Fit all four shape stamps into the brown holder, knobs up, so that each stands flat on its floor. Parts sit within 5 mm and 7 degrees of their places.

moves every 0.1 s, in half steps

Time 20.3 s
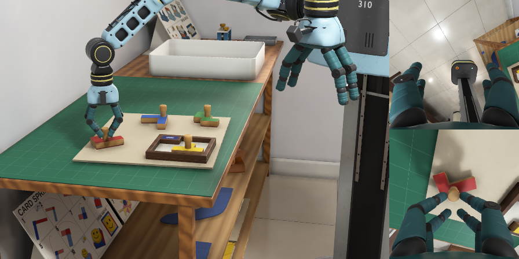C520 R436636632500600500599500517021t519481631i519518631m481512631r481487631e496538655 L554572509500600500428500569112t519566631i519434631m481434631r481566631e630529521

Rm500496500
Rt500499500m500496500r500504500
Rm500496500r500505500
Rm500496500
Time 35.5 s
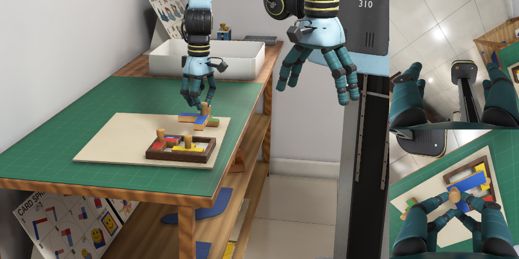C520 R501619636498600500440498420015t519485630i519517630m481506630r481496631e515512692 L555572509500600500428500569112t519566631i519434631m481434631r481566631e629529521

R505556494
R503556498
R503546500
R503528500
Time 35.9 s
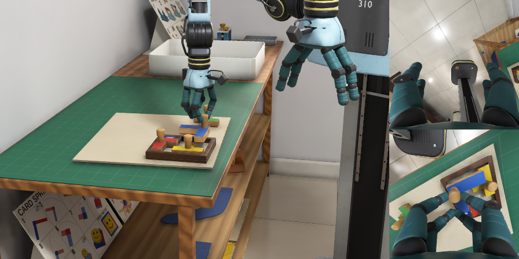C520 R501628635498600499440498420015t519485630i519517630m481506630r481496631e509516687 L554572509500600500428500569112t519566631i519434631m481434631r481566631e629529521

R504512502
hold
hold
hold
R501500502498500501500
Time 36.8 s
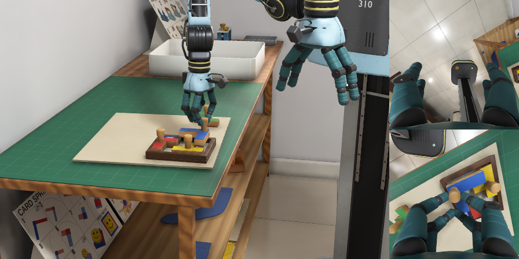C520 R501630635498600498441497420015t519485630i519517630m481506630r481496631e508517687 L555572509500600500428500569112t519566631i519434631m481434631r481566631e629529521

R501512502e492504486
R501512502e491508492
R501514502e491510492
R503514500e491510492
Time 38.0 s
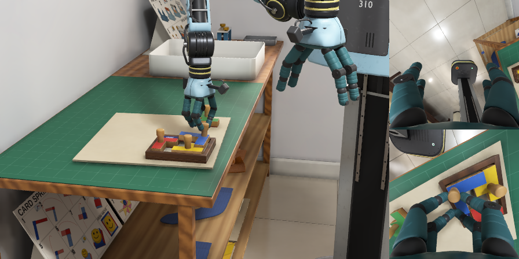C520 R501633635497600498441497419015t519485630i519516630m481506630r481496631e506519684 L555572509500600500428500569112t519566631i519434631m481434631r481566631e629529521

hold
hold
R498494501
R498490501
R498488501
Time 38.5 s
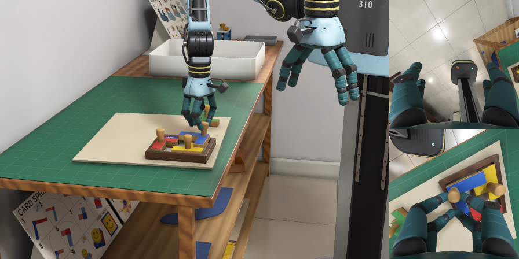C520 R501632635497600498441497420015t519485630i519516630m481506630r481496631e507518685 L555572509500600500428500569112t519566631i519434631m481434631r481566631e629529521

R501490502
hold
hold
hold
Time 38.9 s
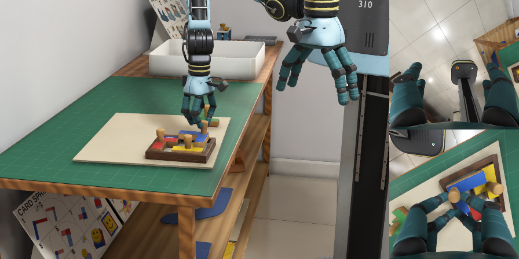C520 R501632635497600498441497420015t519485630i519516630m481506630r481496631e507518685 L555572509500600500428500569112t519566631i519434631m481434631r481566631e629529521

hold
hold
R501500502502500496500
R500504500504500495500
R500508500
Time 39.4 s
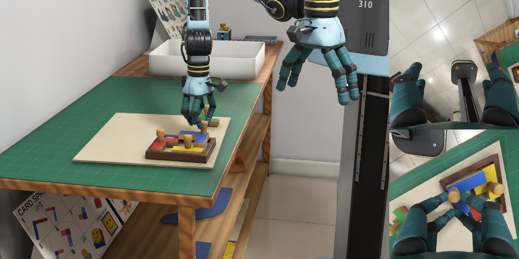C520 R500632635499600499441499420015t519485630i519516630m481506630r481496631e507518685 L555572509500600500428500569112t519566631i519434631m481434631r481566631e629529521

R503510500
R501510502
R501512502
R500512503
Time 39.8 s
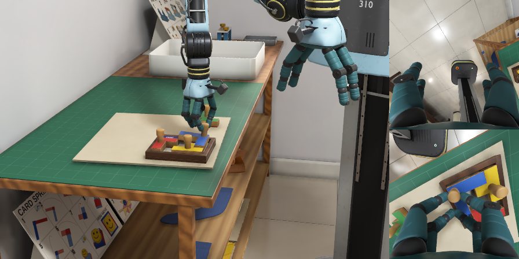C520 R501634635500600500441500419015t519484630i519516630m481506630r481496631e506520684 L555572509500600500428500569112t519566631i519434631m481434631r481566631e629529521

R501498502
R498496501
R497494502
hold
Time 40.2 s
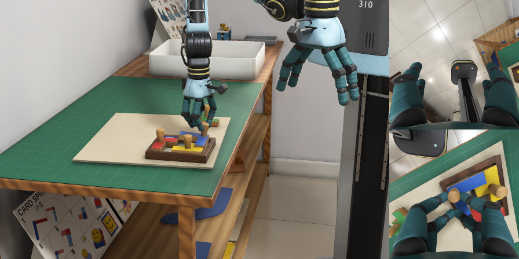C520 R501633635500600500441500419015t519484630i519516630m481506630r481496631e506520685 L555572509500600500428500569112t519566631i519434631m481434631r481566631e629529521

hold
hold
R498494501
R500490503
R500488503
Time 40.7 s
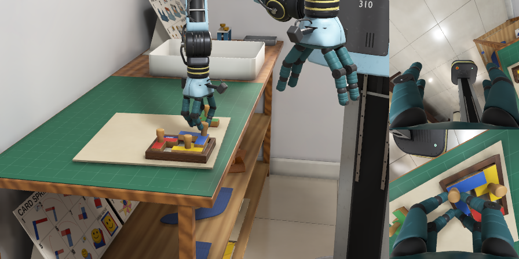C520 R501633635500600500441500419015t519484630i519516630m481506630r481496631e506519685 L555572509500600500428500569112t519566631i519434631m481434631r481566631e629529521

R501490502
hold
hold
hold
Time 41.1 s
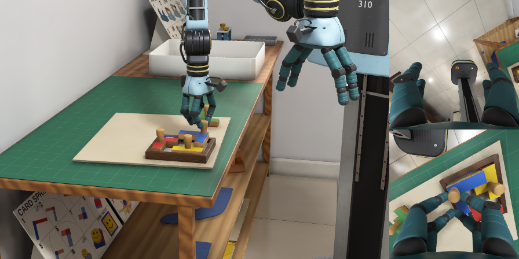C520 R500632635500600500441500420015t519485630i519516630m481506630r481496631e507519686 L555572509500600500428500569112t519566631i519434631m481434631r481566631e629529521

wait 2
R501500502499500498500
R503504500499502496500
R503508500
R503510500
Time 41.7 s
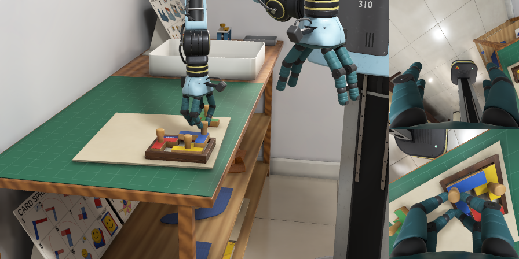C520 R501632635501600500440500420015t519485630i519516630m481506630r481496631e506520686 L555572509500600500428500569112t519566631i519434631m481434631r481566631e629529521

R501510502500500500500i500478489
R501510502
R501512502
R498512501
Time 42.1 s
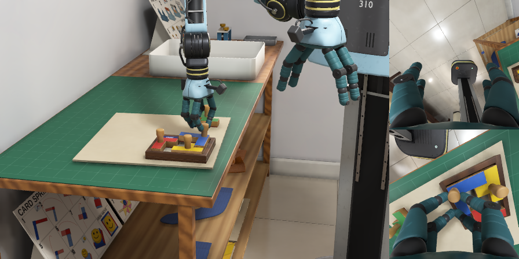C520 R501634635502600500440501420015t519484630i519516630m481506630r481496631e505521685 L555572509500600500428500569112t519566631i519434631m481434631r481566631e629529521

R500498503
hold
hold
hold
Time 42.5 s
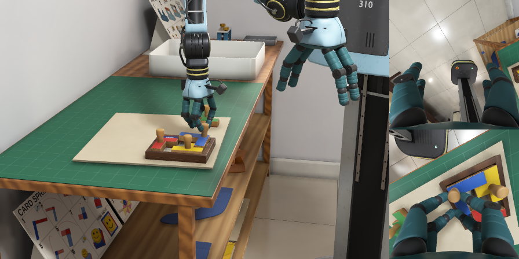C520 R501634635502600499440501420015t519484630i519516630m481506630r481496631e506521686 L555572509500600500428500569112t519566631i519434631m481434631r481566631e629529521

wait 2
R498500501
R498500501499500498500
R501502502
R501504502498502497500
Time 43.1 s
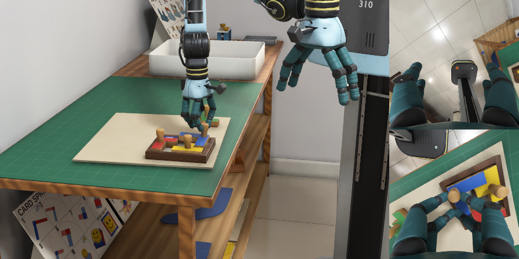C520 R501634635502600499440501420015t519485630i519516630m481506630r481496631e505521686 L555572509500600500428500569112t519566631i519434631m481434631r481566631e629529521

R501506502
R501508502
R501508502500500500500
R500508503
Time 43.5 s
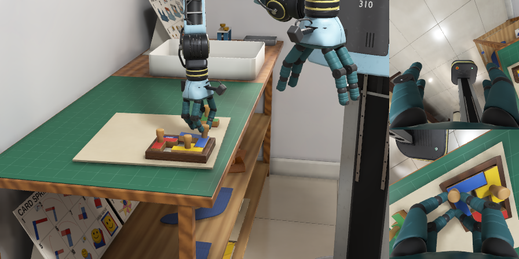C520 R501635635503600498440501420015t519484630i519516630m481506630r481496631e505522686 L555572509500600500428500569112t519566631i519434631m481434631r481566631e629529521

hold
Rt500515494i501479490
hold
hold
R497498502
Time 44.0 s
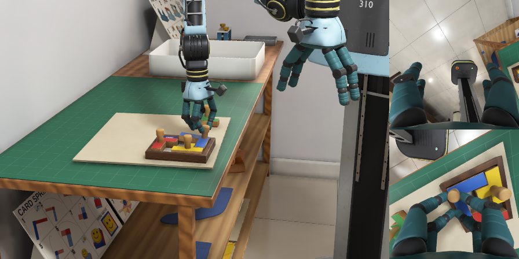C520 R501635635503600498440501420015t519484631i519515629m481506630r481496631e505522686 L555572509500600500428500569112t519566631i519434631m481434631r481566631e629529521

R497496502500500497500
R497494502498502494500
R497494502498502491500
hold
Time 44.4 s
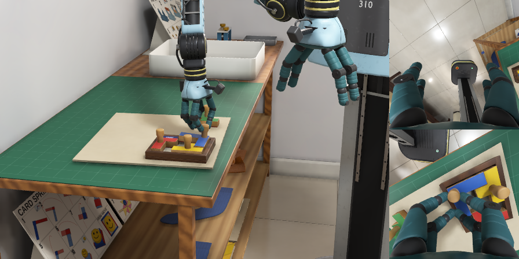C520 R501634635507600498439502420015t519484631i519515629m481506630r481496631e505523688 L555572509500600500428500569112t519566631i519434631m481434631r481566631e629529521

hold
hold
hold
R503498500
R506498501
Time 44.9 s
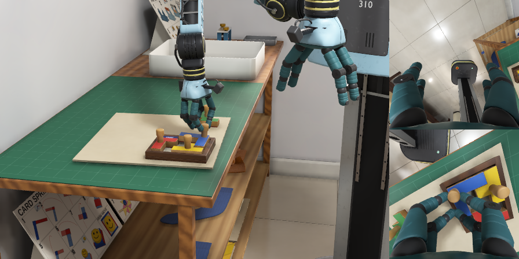C520 R501634635508600498439503421015t519484631i519515629m481506630r481496631e505523688 L555572509500600500428500569112t519566631i519434631m481434631r481566631e629529521

hold
R506498501
hold
hold
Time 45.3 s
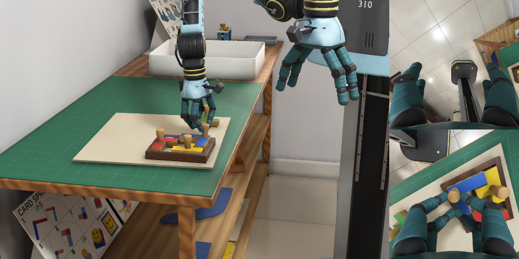C520 R501634635507600498439503421015t519484631i519516630m481506630r481496631e505523688 L554572509500600500428500569112t519566631i519434631m481434631r481566631e629529521

hold
hold
R501500502500500497500
R501502502501500494500
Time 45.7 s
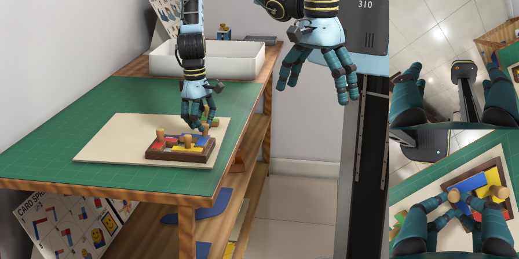C520 R501634635508600498439503421015t519484631i519516630m481506630r481496631e505523688 L554572509500600500428500569112t519566631i519434631m481434631r481566631e629529521

R501506502
R501508502
hold
R503504500
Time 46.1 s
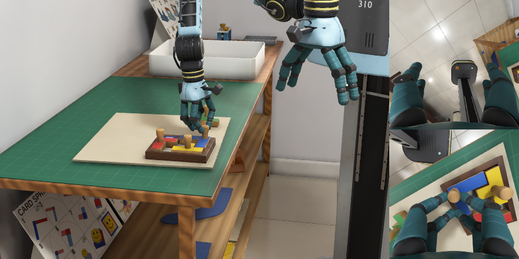C520 R501636635510599498439505421015t519484631i519516630m481506630r481496631e504525689 L554572509500600500428500569112t519566631i519434631m481434631r481566631e629529521

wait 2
Rt500516493i501479491
hold
Rt500508497i500489496m500489494r500512494
Rt500499500i500499500m500499500r500499500
Rt500498500i500502500m500502500r500498500
Rt500496500i500504500m500504500r500496500
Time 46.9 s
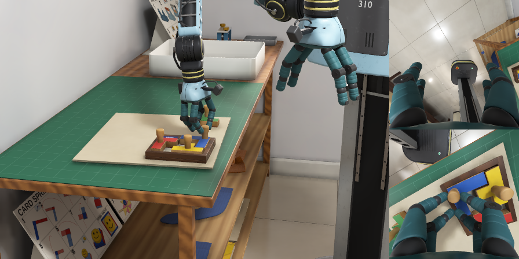C520 R501636635510599498439505421020t519482631i519518630m481508631r481493631e504525689 L554572509500600500428500569112t519566631i519434631m481434631r481566631e629529521

Rt500495500i500506500m500511500r500490500
Rt500495500i500507501m500511500r500488500
Rt500499500i500502501r500489500
Rt500502500i500498501m500505500
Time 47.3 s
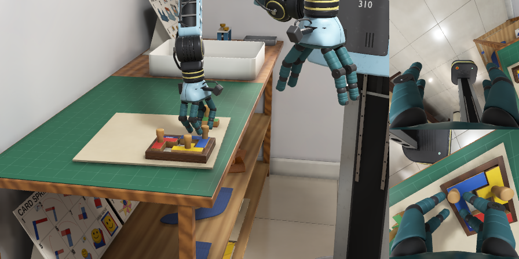C520 R501636635510599498439505421029t519478631i519523631m481518631r481482631e504525688 L555572509500600500428500569112t519566631i519434631m481434631r481566631e629529521

R501490502t500498500i500502500m500507500r500492500
R501476502i500503500
R502454503m500505500
R503434508500498500500e531466525
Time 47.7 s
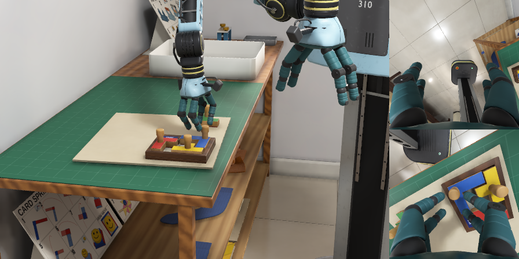C520 R501631635510599498439504421033t519476631i519525631m481524631r481476631e506524690 L554572509500600500428500569112t519566631i519434631m481434631r481566631e629529521

R503434525500492500500t500499500e540460535
R505452551500484503500e548460539
R504472586501472504500e559458546
R506488622500460507500e574452547
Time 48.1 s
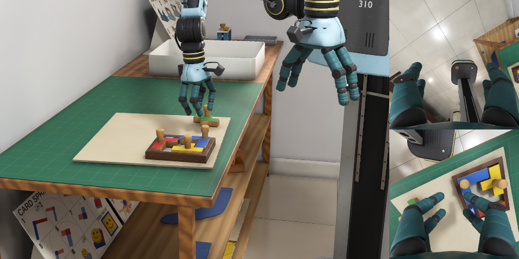C520 R501624644508600498448503415034t519475631i519525631m481525631r481475631e513517696 L555572509500600500428500569112t519566631i519434631m481434631r481566631e629529521

R506496647502448509500
R508498663500438510500
R510498662500438510500
R509498655500444510500
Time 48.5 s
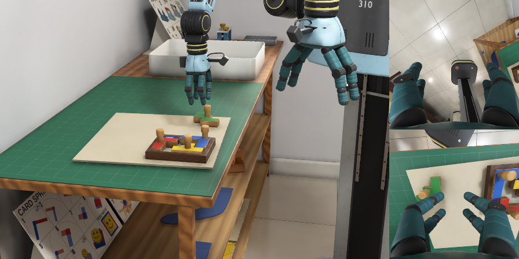C520 R502624669503600499477499403034t519475631i519525631m481525631r481475631e529509705 L555572509500600500428500569112t519566631i519434631m481434631r481566631e629529521

R508506633502454509500
R507516601502468506500
R504526566502480503500
R503530535
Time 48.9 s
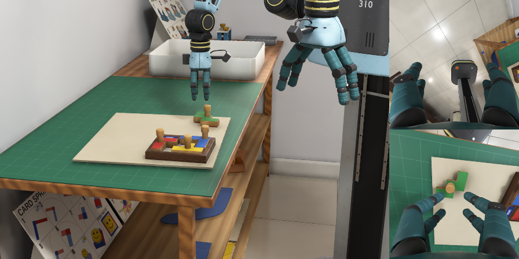C520 R503627684500600498494498400034t519475631i519525631m481525631r481475631e538508710 L555572509500600500428500569112t519566631i519434631m481434631r481566631e629529521

R502526516
R502516506503498500500
hold
hold
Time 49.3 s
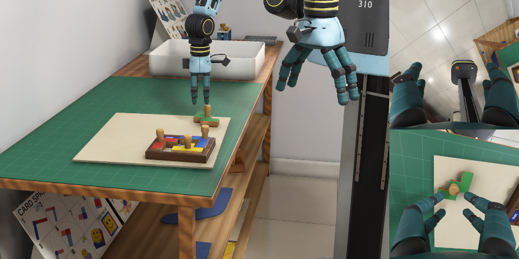C520 R503630685500600500496500400034t519475631i519525631m481525631r481475631e535509709 L554572509500600500428500569112t519566631i519434631m481434631r481566631e629529521

hold
hold
R501506502r500501500
R503516500t500503500i500494499m500494499r500506499
R503526500t500504500i500496500m500496500r500505500
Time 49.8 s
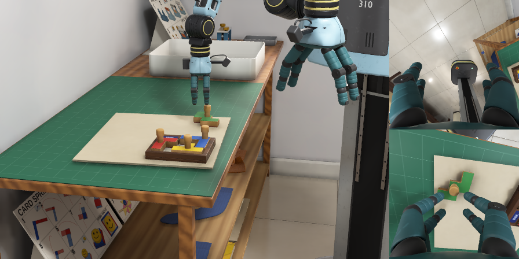C520 R503631686500600500496500400033t519475631i519524631m481524631r481476631e534510709 L555572509500600500428500569112t519566631i519434631m481434631r481566631e629529521

R502532499t500504500i500496500m500496500r500505500e463516490
R502532499t500504500i500496500m500496500r500504500
R501526502t500504500i500496500m500496500r500505500
R503516500t500504500i500496500m500496500r500505500
